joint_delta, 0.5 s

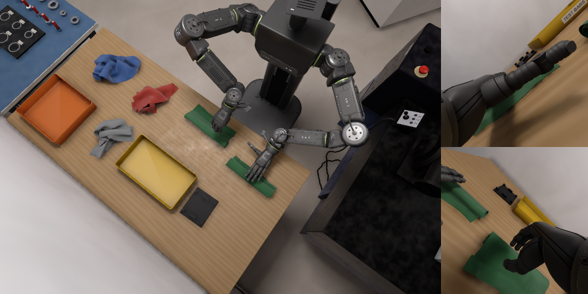R joints 116 26 -122 119 -118 67 -74, 495 -61 913, 0 0 -100, 100 -10 0, 27, tips 12 20 104, 18 59 105, 3 59 105, -11 59 102, -23 61 92. L joints 89 48 -121 117 2 -59 107, 556 160 822, 42 -4 -91, -91 8 -42, 81, tips 103 -4 28, 22 -121 81, 4 -129 85, -15 -122 82, -34 -104 71. Torso joints 646. Base. Camera 874 176 2095, -24 -16 -96, -55 84 0

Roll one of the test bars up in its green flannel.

R500500500500499500500499t500500500i500500500m500501500r500500500l500500500 L463490502476467504517500t500500500i500500500m500500501r500500500l500500500 B500500500
